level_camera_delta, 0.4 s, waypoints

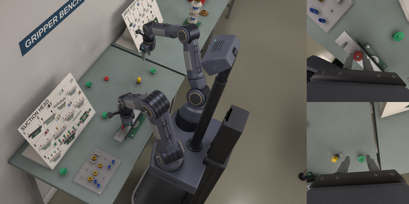R 123 1438 1533, 0 100 1, 57 -1 82, 51. L 16 1465 998, 0 100 0, -32 0 95, 29. Base. Camera 1571, 9 77 63, 99 -12 0

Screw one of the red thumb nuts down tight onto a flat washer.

R500500500 L499500500500600500490 B500500500
